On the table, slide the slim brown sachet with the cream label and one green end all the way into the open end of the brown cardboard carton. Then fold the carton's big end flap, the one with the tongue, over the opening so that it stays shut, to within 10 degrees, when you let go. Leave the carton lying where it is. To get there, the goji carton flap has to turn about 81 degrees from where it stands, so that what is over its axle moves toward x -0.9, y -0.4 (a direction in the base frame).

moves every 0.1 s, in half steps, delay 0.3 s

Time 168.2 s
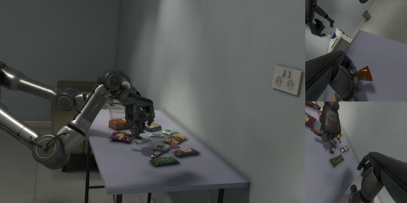C512 R498595586535593487568485572033t518520633i518592634m507551588r488548578l475546571e420608534 L488628654527596507480499598000t520460628i522437631m508449586r488452577l474454569e395598696

L509494627511480496500
L510496631513480495500
L510498631513478495500
L511500632514478497500
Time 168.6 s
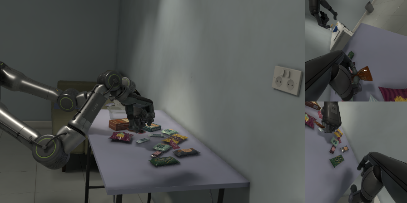C512 R498595586535593487568485572033t518520633i518592634m507551588r488548578l475546571e420608534 L490626672528595514471494595000t520460628i522437631m508449586r488452577l474454569e394601705

L511498632511478496500
L511498632511478496500
L509498633511478496500
L509498633513478495500
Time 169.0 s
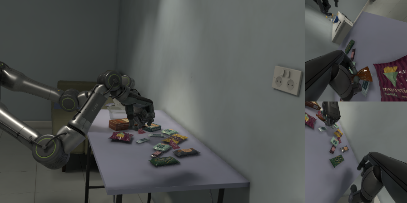C512 R498595586535593487568485572033t518520633i518592634m507551588r488548578l475546571e420608534 L492626692528593523460489591000t520460628i522437631m508449586r488452577l474454569e393602714

L511498632513478495500
L510498631513478495500
L510498631513478495500
L511498632513478495500
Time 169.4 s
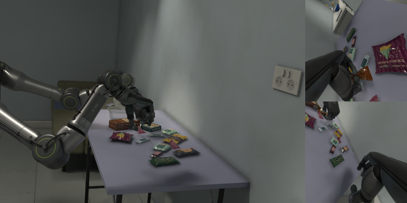C512 R498595586535593487568485572033t518520633i518592634m507551588r488548578l475546571e420608534 L494626710526591531451485586000t520460628i522437631m508449586r488452577l474454569e393602721

L512498628513480495500
L511500626511480496500
L510502618511482494500
L507504610511482494500
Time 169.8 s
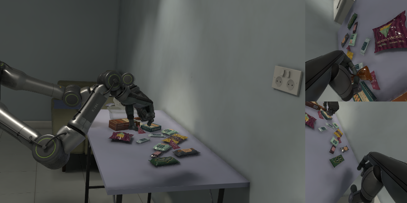C512 R498595586535593487568485572033t518520633i518592634m507551588r488548578l475546571e420608534 L496626733524588541440481577000t520460628i522437631m508449586r488452577l474454569e392598731

L506508600511484494500
L506512590509484496500
L505514581507486497500
L503514571507488497500
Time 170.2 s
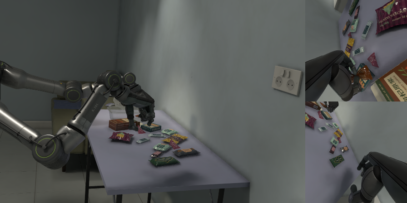C512 R498595586535593487568485572033t518520633i518592634m507551588r488548578l475546571e420608534 L498626749522586547433478571000t520460628i522437631m508449586r488452577l474454569e391594735

L499510549
L498506529
hold
hold
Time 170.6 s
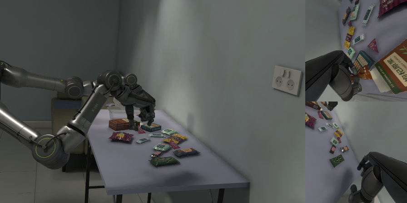C512 R498595586535593487568485572033t518520633i518592634m507551588r488548578l475546571e420608534 L500629764518583552427476564000t520460628i522437631m508449586r488452577l474454569e392588739

hold
hold
hold
hold
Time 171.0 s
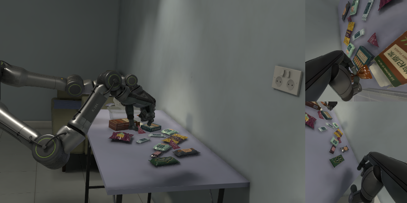C512 R498595586535593487568485572033t518520633i518592634m507551588r488548578l475546571e420608534 L500629766519582553426476563000t520460628i522437631m508449586r488452577l474454569e392587739

L493498498
hold
L493498498
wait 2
L492504496501502497500
L490512495501506497500
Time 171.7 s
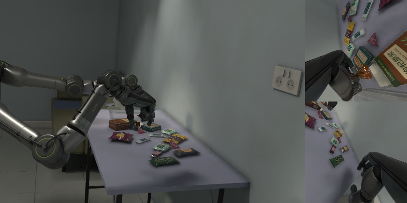C512 R498595586535593487568485572033t518520633i518592634m507551588r488548578l475546571e420608534 L500629766519582553426476563000t520460628i522437631m508449586r488452577l474454569e392588739

L488522496502508495500
L489528498502508495500
L490530497502508495500
L490532497500506496500
L493532498500506496500
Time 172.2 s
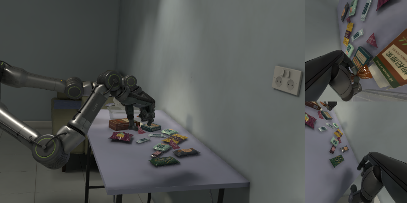C512 R498595586535593487568485572033t518520633i518592634m507551588r488548578l475546571e420608534 L500631765521582554427476565000t520460628i522437631m508449586r488452577l474454569e390594740

L493532498500506496500
L487524499500502496500
L479516495499496496500
L472506493499492496500
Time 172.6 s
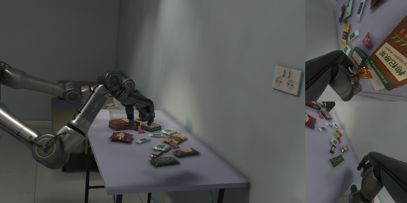C512 R498595586535593487568485572033t518520633i518592634m507551588r488548578l475546571e420608534 L499636765525581553429478567000t520460628i522437631m508449586r488452577l474454569e388600741

L469504492497490497500
L469502492496488500500
L470502494494486500500
L470502494493482505500
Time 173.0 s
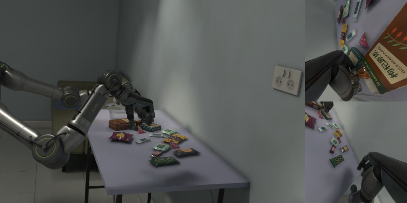C512 R498595586535593487568485572033t518520633i518592634m507551588r488548578l475546571e420608534 L497639764526580554428479566000t520460628i522437631m508449586r488452577l474454569e385608742

L472500493492480507500
L472500493492478512500
L474500495490480512500
L480498497493484509500
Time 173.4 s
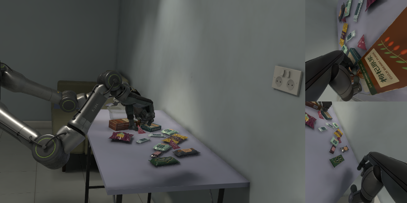C512 R498595586535593487568485572033t518520633i518592634m507551588r488548578l475546571e420608534 L492640763522582553423481561000t520460628i522437631m508449586r488452577l474454569e383613742

hold
hold
L496498500499498503500
hold
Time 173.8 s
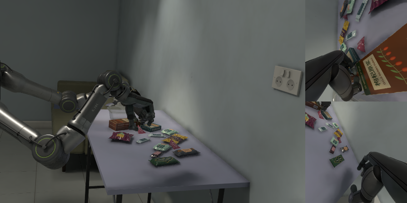C512 R498595586535593487568485572033t518520633i518592634m507551588r488548578l475546571e420608534 L489640762513585551419479555000t520460628i522437631m508449586r488452577l474454569e384612741

hold
hold
L499494503500492500500
L501490504500482500500t500501500i500496500r500500501l501500501
